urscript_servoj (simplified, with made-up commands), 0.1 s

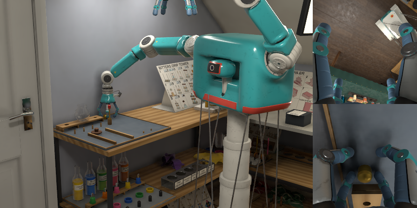R joints 37 87 -78 64 -66 52 96, 324 -698 884, 0 0 -100, 48 88 0, 52, tips 0 -32 123, 32 0 123, 0 33 123, -33 0 123. L joints 138 34 -139 27 -23 115 -79, 504 241 1467, 0 0 -100, 0 -100 0, 126, tips 0 73 123, 73 0 123, 0 -73 123, -73 0 123. Torso joints 561. Base. Camera 1233 1346 1493, -50 -83 -24, -86 51 0
right: servoj([0.6384, 1.5188, -1.3679, 1.1130, -1.1507, 0.9053, 1.6689])
right: rq_move(151)
right: set_thumb([0.000, -0.032, 0.123])
right: set_index([0.032, 0.000, 0.123])
right: set_middle([0.000, 0.033, 0.123])
right: set_ring([-0.033, 0.000, 0.123])
left: servoj([2.4052, 0.5874, -2.4293, 0.4758, -0.4049, 2.0123, -1.3780])
left: rq_move(0)
left: set_thumb([0.000, 0.073, 0.123])
left: set_index([0.073, 0.000, 0.123])
left: set_middle([0.000, -0.073, 0.123])
left: set_ring([-0.073, 0.000, 0.123])
set_torso([0.561])
set_base([0.000, 0.000, 0.0000])

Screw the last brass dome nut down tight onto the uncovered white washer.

right: servoj([0.6631, 1.4902, -1.3670, 1.0829, -1.1658, 0.9265, 1.6797])
right: rq_move(150)
right: set_index([0.033, 0.000, 0.123])
set_base([0.000, 0.000, 0.0002])
